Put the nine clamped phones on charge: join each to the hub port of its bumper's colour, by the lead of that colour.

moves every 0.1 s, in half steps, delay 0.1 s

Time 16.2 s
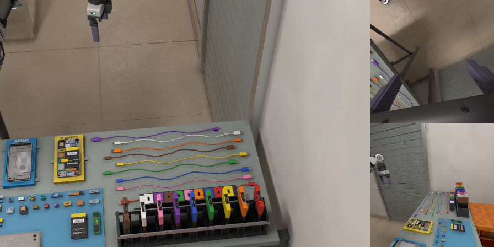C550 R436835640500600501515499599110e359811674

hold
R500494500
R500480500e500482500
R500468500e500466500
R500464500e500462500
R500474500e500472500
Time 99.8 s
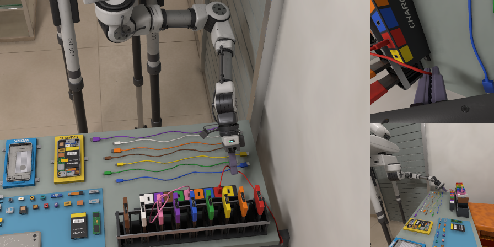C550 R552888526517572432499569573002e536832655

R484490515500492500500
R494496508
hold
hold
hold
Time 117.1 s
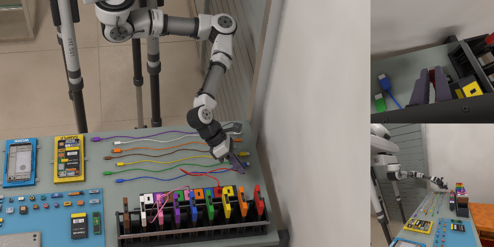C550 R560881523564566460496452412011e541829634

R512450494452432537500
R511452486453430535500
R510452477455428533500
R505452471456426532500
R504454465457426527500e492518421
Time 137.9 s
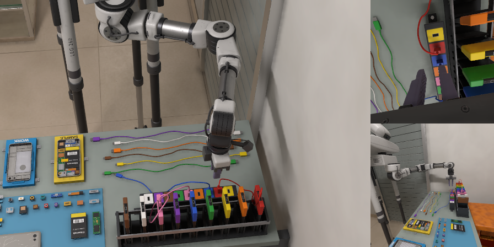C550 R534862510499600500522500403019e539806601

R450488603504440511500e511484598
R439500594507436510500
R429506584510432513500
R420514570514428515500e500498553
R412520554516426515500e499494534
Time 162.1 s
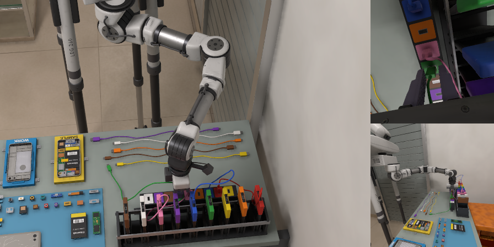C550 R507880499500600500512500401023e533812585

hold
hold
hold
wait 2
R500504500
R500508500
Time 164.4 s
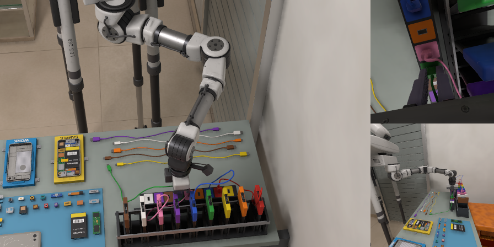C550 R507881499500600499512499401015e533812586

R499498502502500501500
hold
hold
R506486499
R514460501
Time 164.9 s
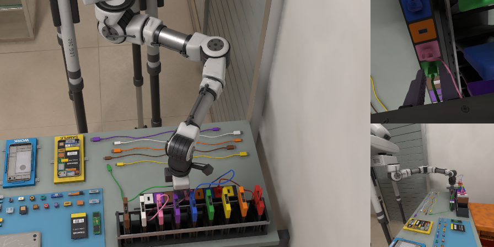C550 R506881500500600500512500401023e533812586

R521432508500498500500e505466516
R524412518501496498500e507450528
R515414544501486498496e512450544
R495434579502472497500e518454569
R479458604505458496500e518458582
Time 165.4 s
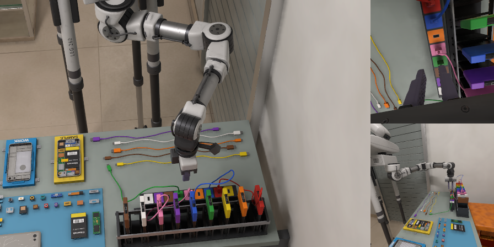C550 R511861507501600500520500402023e535803592

R467478613505450496500e514462584
R458492609508442496500e508468569
R447504600511434496500e501468548
R434516581515428494500e495468516
R417528557516424492500e488472476
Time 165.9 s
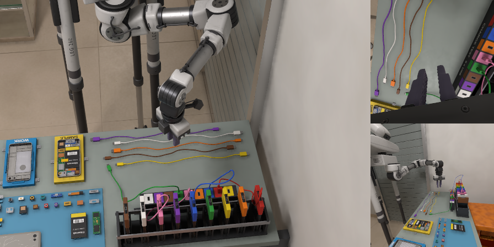C550 R500857535504600507567503426019e538792611

R403538535522428491500e481482433
R396542514523434492500e472494404
R395548496525438494500e466508389
R397552487529440495500e461524383
R402556481531444496500e457540387
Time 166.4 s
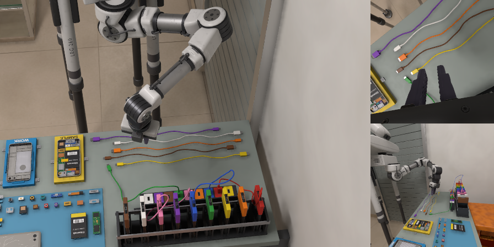C550 R473869541501596529598504482019e532789593

R407560474531448499500e454558395
R418562473531452499500e456566412
R432560477528460499500e460566430
R452556484520472500500e471556453
R474552491509486502500e484540475
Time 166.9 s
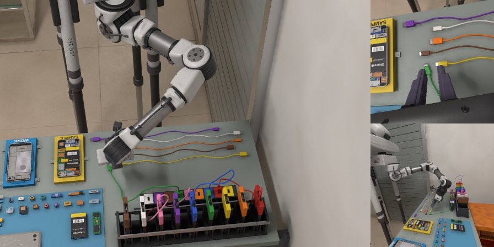C550 R451885534486584552596500526019e520804567

R492538497503496502500e493524490
R500516500e500510500
hold
R500500500498500499500
hold
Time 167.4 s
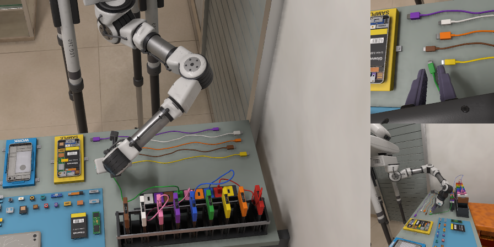C550 R449892534483583554595500530019e517810563

hold
R496508505500496500500
R492516511500492500500
R489522514500490500500
R491526516500490500500
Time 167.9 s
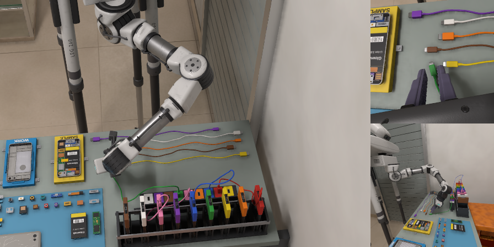C550 R448894535481583553594500534019e518811564

R492528514500492500500
R494524508500494500500
R498518503
R499514502
R499508502
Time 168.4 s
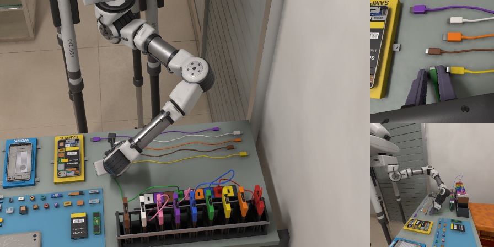C550 R447900538479583552592500539019e519814564

R500504500500498500495
R500502500500484500500e510494513
R500500500502472501500
R500500500510480507500
R498500499517492510500
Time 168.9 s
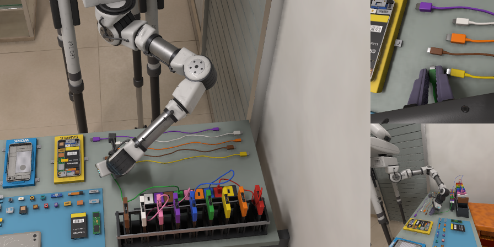C550 R447901538471582550586500550014e521815567

R500500497520500513500
R501500498520502513500
R501504498512500507500
R500508500
R500508500500500500500
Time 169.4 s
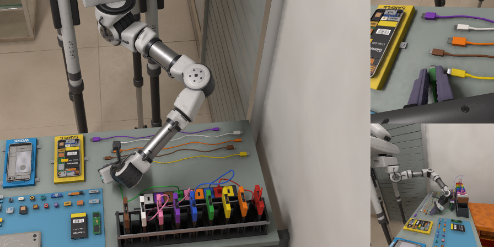C550 R447901537464571561586500551014e520823566

R500508500500500500486
hold
hold
hold
R500508500497500500500
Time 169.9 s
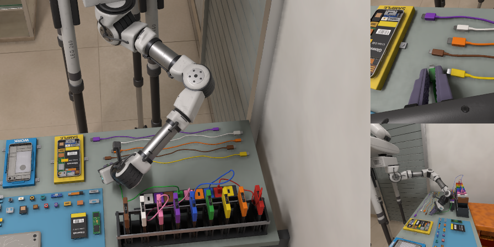C550 R447901538464570562586499551011e520823566

hold
hold
hold
R504482501496498495500
R514456505494496488500
R535436514489490472500
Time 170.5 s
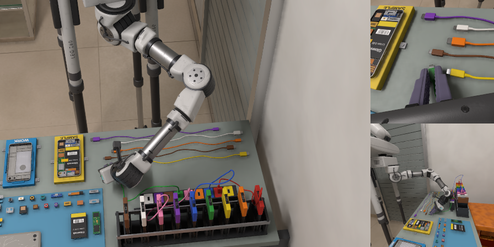C550 R447899538464571561586499552011e521822566

R556432519483484457500e515376539
R573434523477478448500e512360557
R582438524474476445500e519390574
R587440521471472448500e529436587
R591442519471470453500e534466594
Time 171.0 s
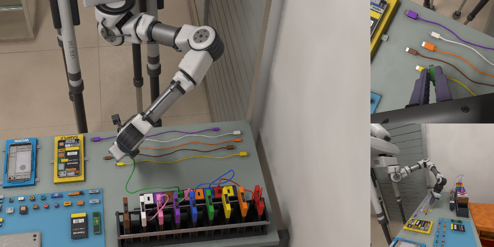C550 R463882542488590541571479567011e526792580

R599446515470468457500e536486598
R604448508467468460500e537504601
R606450500467468465500e533518595
R606452490467468470500e518510582
R602454472471468473500e514512558
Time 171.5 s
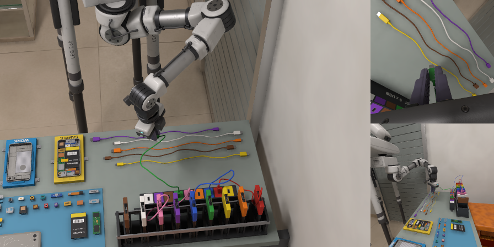C550 R490866545517598512539482591011e536790607

R595454454471470473500e504504528
R582460432475472473500e492486487
R568464413481476473500e483476450
R553470397488480473500e477478418
R543474387492482474500e469482399
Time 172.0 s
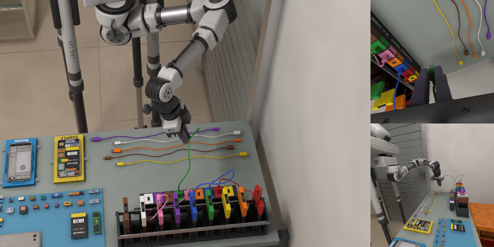C550 R514854531540591496510500600011e536788610

R536478382497484475500e460494384
R532482381501486476500e452502381
R529488382504488475500e443510379
R528492383505488476500e434518382
R524504395506490479500e434528395
